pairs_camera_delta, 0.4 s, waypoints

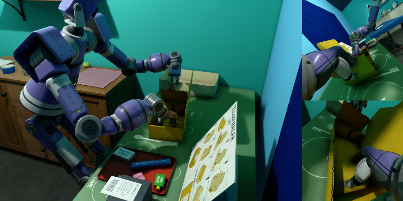R 78 142 1189, 3 88 47, 70 -36 62, 71, tips 15 3 124, 23 88 125, 6 90 125, -10 41 65. L 115 -58 1334, -3 100 -1, 10 1 100, 26, tips 15 -26 125, 24 -67 126, 6 -68 126, -10 -40 66. Base. Camera 1461, -2 -88 -47

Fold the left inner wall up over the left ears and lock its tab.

R: position x=-3 y=+9 z=+3 rotation rx=-0.3 ry=-0.5 rz=+0.6 grip=-2 thumb thumb_x=+0 thumb_y=+2 thumb_z=+0 index index_x=+0 index_y=+0 index_z=+0 middle middle_x=+0 middle_y=-1 middle_z=+1 ring ring_x=+0 ring_y=+0 ring_z=+0 | L: position x=-8 y=+30 z=-34 rotation rx=-4.8 ry=+3.9 rz=+2.8 grip=-1 thumb thumb_x=+0 thumb_y=+0 thumb_z=+0 index index_x=+0 index_y=+0 index_z=+0 middle middle_x=+0 middle_y=+1 middle_z=+0 ring ring_x=+0 ring_y=+1 ring_z=+0 | base forward=+0 left=+0 turn_left=+0.0
